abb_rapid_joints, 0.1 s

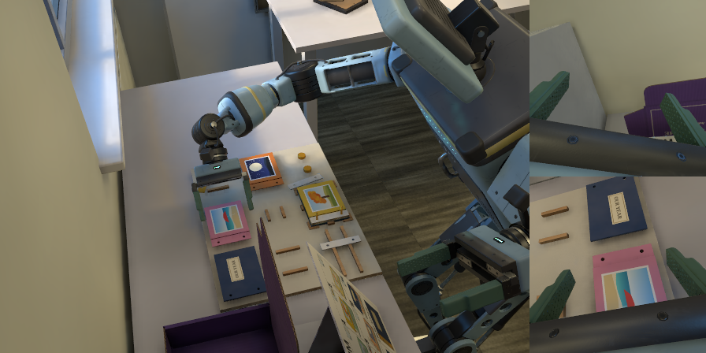R joints 96 34 -68 66 -65 70 -71, 627 -143 858, 0 76 -65, 100 0 -1, 110. L joints 49 63 42 136 -120 82 1, 430 464 1247, 99 7 -8, 3 -90 -44, 110. Torso joints 375. Base. Camera 693 872 1855, -12 -74 -66, -97 23 -8
T_ROB_R: MoveAbsJ [96.5,34.4,-67.6,65.6,-64.8,69.7,-70.8], vmax, fine, tool0;
T_ROB_R: g_MoveTo 110.0;
T_ROB_L: MoveAbsJ [48.9,63.5,41.8,136.1,-120.3,82.1,1.3], vmax, fine, tool0;
T_ROB_L: g_MoveTo 110.0;
Set_torso [374.7];
Set_base [0.0,0.0,0.0];

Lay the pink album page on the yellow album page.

T_ROB_R: MoveAbsJ [96.3,34.2,-67.6,65.5,-64.9,69.5,-70.9], vmax, fine, tool0;
Set_base [0.0,-0.1,0.0];
